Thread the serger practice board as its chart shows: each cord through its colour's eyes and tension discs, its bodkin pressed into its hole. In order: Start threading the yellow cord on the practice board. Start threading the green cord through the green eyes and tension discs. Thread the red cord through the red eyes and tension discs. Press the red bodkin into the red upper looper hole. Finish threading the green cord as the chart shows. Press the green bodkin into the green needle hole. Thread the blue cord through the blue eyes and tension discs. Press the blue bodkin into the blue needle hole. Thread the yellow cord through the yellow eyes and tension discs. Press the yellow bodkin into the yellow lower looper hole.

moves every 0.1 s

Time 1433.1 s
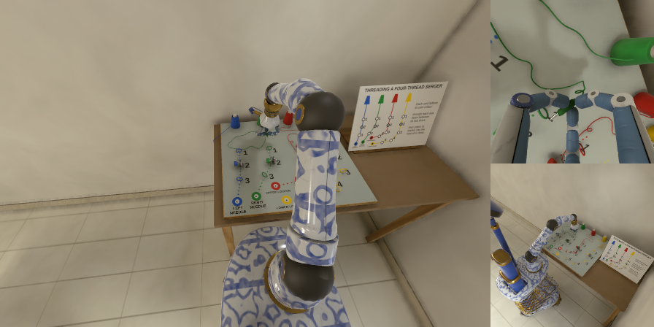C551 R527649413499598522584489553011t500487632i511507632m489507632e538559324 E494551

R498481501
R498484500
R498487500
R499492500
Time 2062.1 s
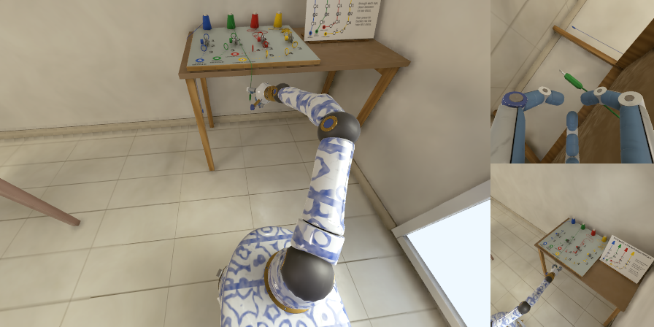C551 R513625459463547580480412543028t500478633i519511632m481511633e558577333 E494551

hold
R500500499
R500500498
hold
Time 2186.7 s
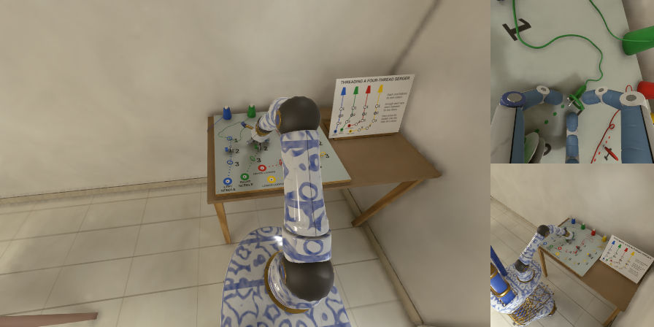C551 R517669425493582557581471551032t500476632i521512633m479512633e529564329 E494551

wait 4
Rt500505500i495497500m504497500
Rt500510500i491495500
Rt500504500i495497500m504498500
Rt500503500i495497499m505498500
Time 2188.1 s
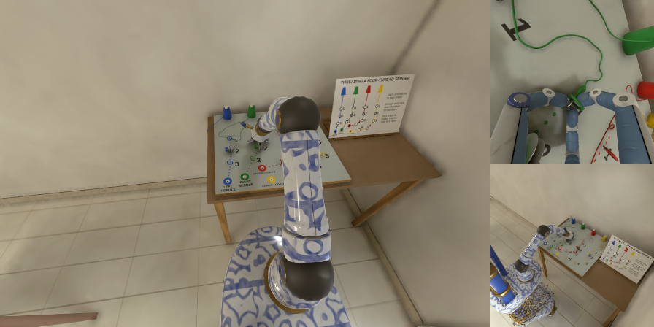C551 R517669425493582557581471551015t500484632i514508633m488507631e529564329 E494551

Rm501499500
hold
hold
Ri497498498
Rt500501500
hold
Ri497498498
Rm501500500
hold
Ri497498498
hold
hold
Ri496498498
hold
Rt500501500
Rm500499500
hold
Rm501499500
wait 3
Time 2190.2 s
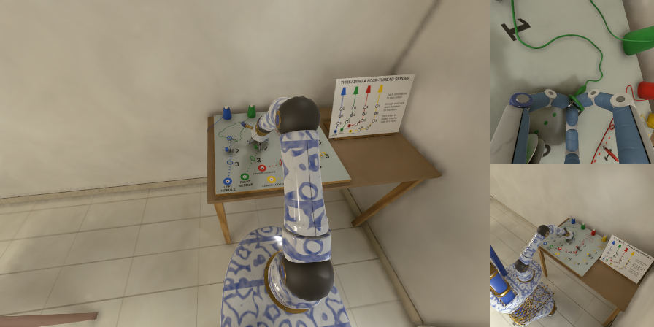C551 R517669425493582557581471551010t500487631i512507633m490505631e529564329 E494551

Rt500501500
hold
Ri496498498
hold
hold
Rm501500500
hold
hold
hold
Rt500501500
hold
Ri496498498
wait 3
Rm501499500
hold
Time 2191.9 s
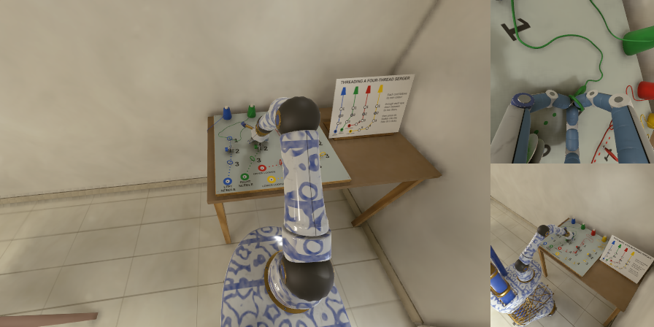C551 R517669425493582557581471551007t500488631i510506633m491505631e529564329 E494551

hold
Ri496498498
Rt500501500
hold
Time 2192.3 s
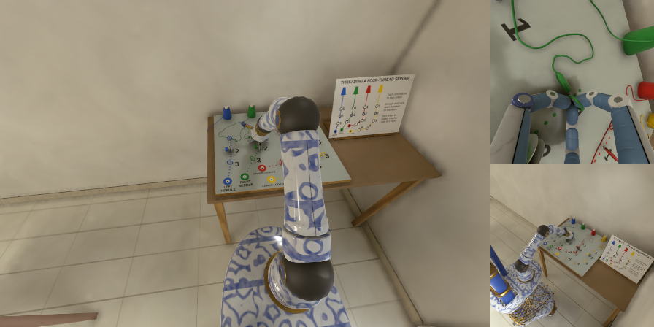C551 R517669425493582557581471551006t500488631i510506634m492504631e529564329 E494551

hold
Ri496498497m501500500
hold
hold
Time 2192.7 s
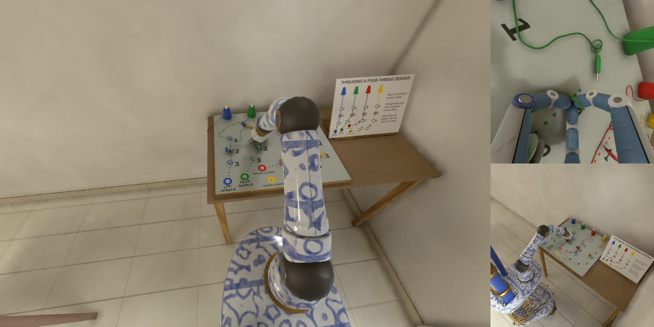C551 R517669425493582557581471551005t500489631i510506634m493504631e529564329 E494551

Rt500501500
hold
hold
Ri496497497
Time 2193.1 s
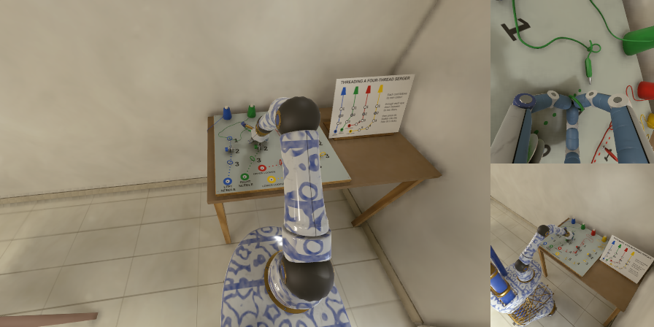C551 R517669425493582557581471551004t500490631i510506634m493504631e529564329 E494551

hold
hold
hold
hold
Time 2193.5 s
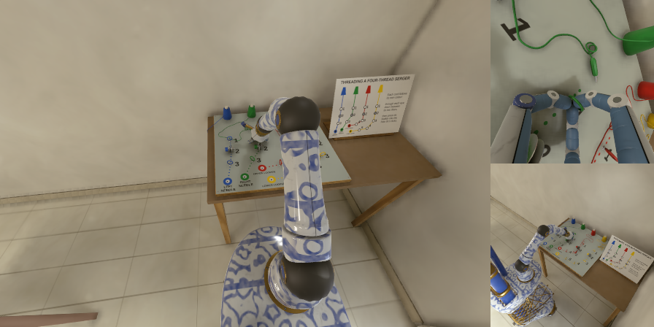C551 R517669425493582557581471551004t500490631i509505633m493504631e529564329 E494551

hold
hold
hold
hold
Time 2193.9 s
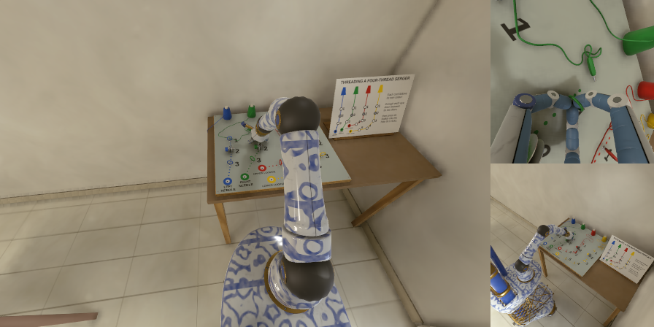C551 R517669425493582557581471551004t500490631i509505633m493504631e529564329 E494551

hold
hold
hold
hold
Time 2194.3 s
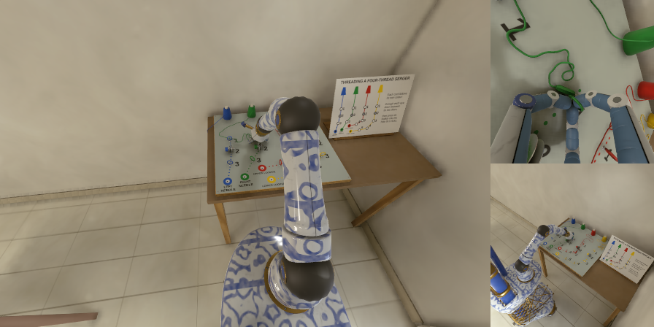C551 R517669425493582557581471551004t500490631i509505633m493504631e529564329 E494551

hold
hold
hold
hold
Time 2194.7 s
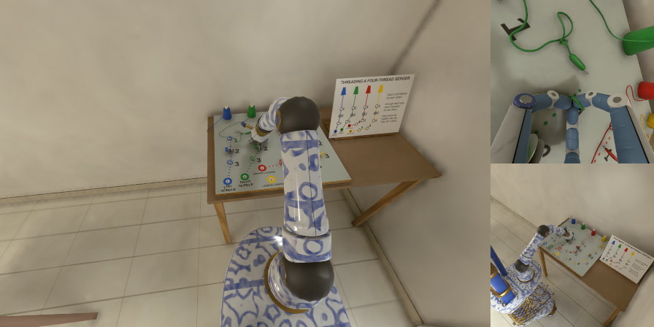C551 R517669425493582557581471551004t500490631i509505633m493504631e529564329 E494551

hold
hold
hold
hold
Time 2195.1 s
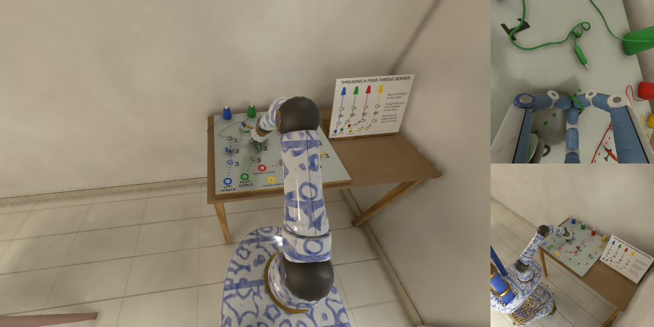C551 R517669425493582557581471551004t500490631i509505633m493504631e529564329 E494551

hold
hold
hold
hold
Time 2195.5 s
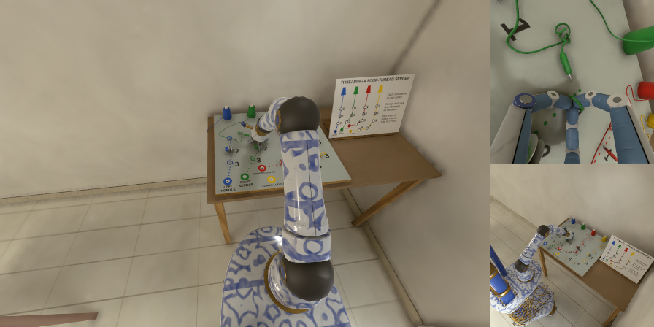C551 R517669425493582557581471551004t500490631i509505633m493504631e529564329 E494551

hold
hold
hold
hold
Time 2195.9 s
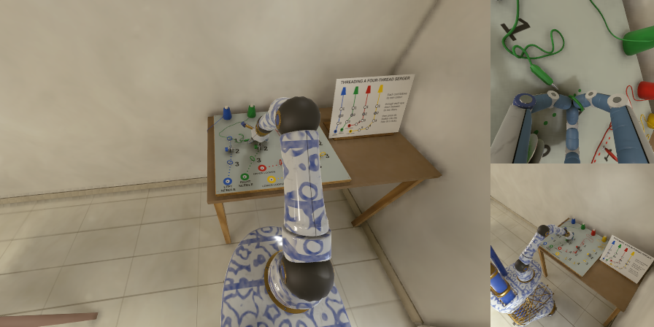C551 R517669425493582557581471551004t500490631i509505633m493504631e529564329 E494551

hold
Rt500499500i498499498m499500500
Rt500493501i504502499m493504501
Rt500488501i510506499m488507501
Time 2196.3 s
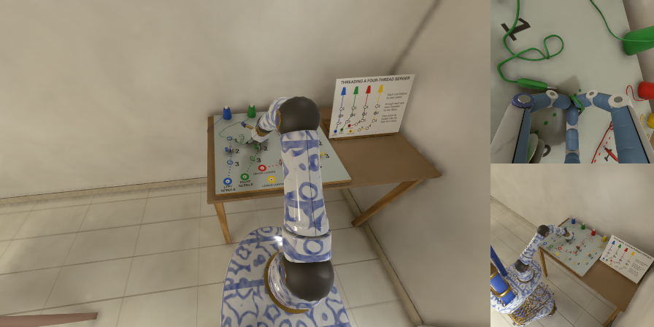C551 R517669425493582557581471551010t500486632i511507633m490506631e529564329 E494551

Rt500488501i511506499m488507501
Ri509505499
Ri506503499
Ri502501500
